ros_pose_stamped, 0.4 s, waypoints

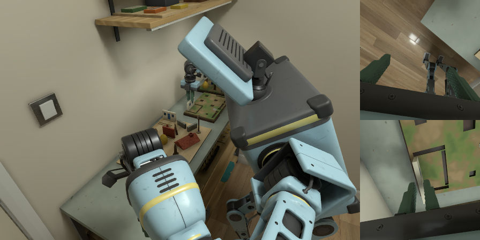R 361 -584 88, 0 0 -100, -91 42 0, 16. L 408 301 244, -1 0 -100, 0 -100 0, 110. Base. Camera 290 624 741, 10 -82 -56, -100 -9 -4
right_pose: {position: {x: 0.3613, y: -0.5843, z: 0.0880}, orientation: {x: -0.537, y: 0.844, z: -0.002, w: 0.000}}
right_gripper: {position: 0.0160}
left_pose: {position: {x: 0.4080, y: 0.3011, z: 0.2443}, orientation: {x: -1.000, y: -0.001, z: 0.003, w: 0.002}}
left_gripper: {position: 0.1100}
base: {forward: 0.0000, left: 0.0000, turn_left: 0.000}

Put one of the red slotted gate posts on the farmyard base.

right_pose: {position: {x: 0.3970, y: -0.5342, z: 0.1222}, orientation: {x: -0.540, y: 0.842, z: -0.008, w: -0.012}}
right_gripper: {position: 0.0236}
left_pose: {position: {x: 0.4080, y: 0.3012, z: 0.2443}, orientation: {x: -1.000, y: -0.001, z: 0.003, w: 0.002}}
base: {forward: -0.0001, left: 0.0001, turn_left: 0.000}
